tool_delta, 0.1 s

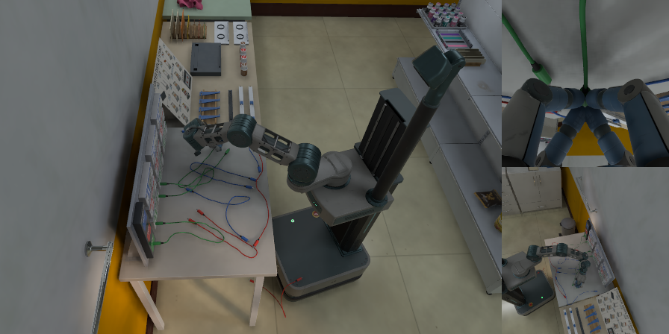R -90 1343 1193, 35 80 49, -25 -43 87, 5, tips 0 -15 155, 14 0 155, 0 10 153, -10 0 152. Base. Camera 2189, 3 79 61, 100 -4 0

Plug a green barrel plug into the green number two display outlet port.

R505500476493507487495t500508495i485500492m500490494r509500495
